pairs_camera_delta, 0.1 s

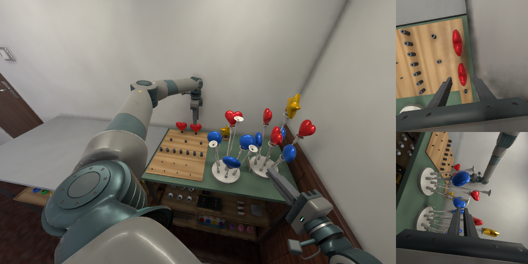R 264 148 475, -21 -51 84, -2 -85 -52, 9. L -15 -80 937, 0 79 61, 17 -60 78, 62. Base. Head 46 38. Camera 650, 0 -79 -62

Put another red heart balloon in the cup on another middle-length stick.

R: position x=+0 y=+0 z=-1 grip=+1 | L: position x=+0 y=+4 z=+4 rotation rx=+0.5 ry=-0.1 rz=-0.1 | base forward=+0 left=+0 turn_left=+0.0 | head pan=-0.1 tilt=+0.0
